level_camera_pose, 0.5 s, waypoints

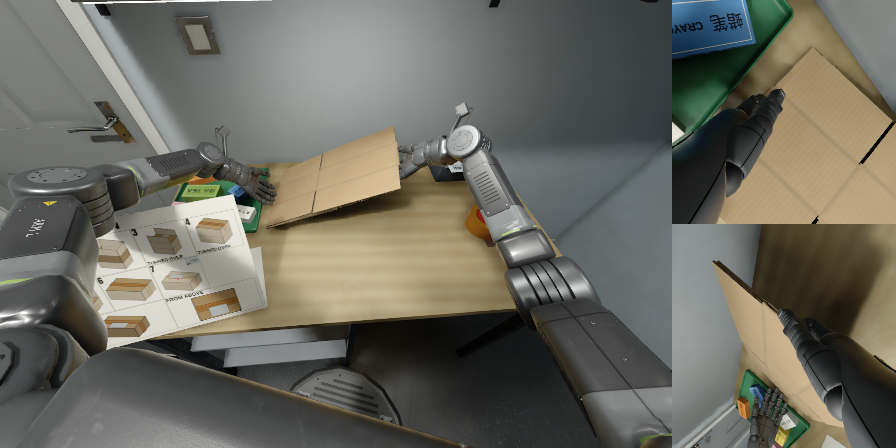R 113 404 568, -94 2 35, 16 92 37, 32, tips 63 102 72, 27 144 96, 4 153 102, -18 145 97, -40 123 85. L -171 540 595, 96 26 7, 27 -87 -41, 29, tips 55 -104 74, 27 -144 97, 5 -151 104, -17 -142 100, -40 -123 85. Base. Head 14 52. Camera 644, 0 79 62, 100 0 0
R528601392406502535516592537032t500500500i500500500m500500500r500500500l500500500 L457635399596526507527413459029t500500500i500500500m500500500r500500500l500500500 B500500500 E500500

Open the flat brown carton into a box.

R520599392406501533513592536028t483503505r500500499 L458635398597523506524412459029i500501500m499500499r499496497
